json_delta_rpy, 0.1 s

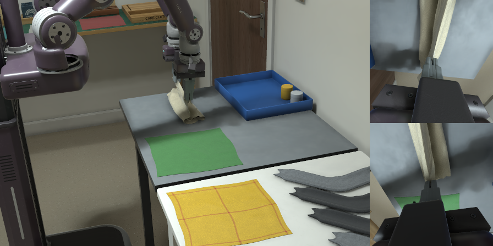R 462 -85 93, -7 4 -100, 100 0 -7, 2. L 465 87 93, -6 -4 -100, -100 0 6, 2. Base. Camera 70 -1647 766, 21 88 -43, 97 -25 -5

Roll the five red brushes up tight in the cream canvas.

{"right": {"position": {"x": -8.4, "y": 0.0, "z": -0.3}, "rotation": {"roll": -0.1, "pitch": 0.6, "yaw": 0.0}, "grip": 0.00}, "left": {"position": {"x": -8.4, "y": -0.5, "z": -0.3}, "rotation": {"roll": 0.0, "pitch": 0.6, "yaw": 0.0}, "grip": 0.00}}
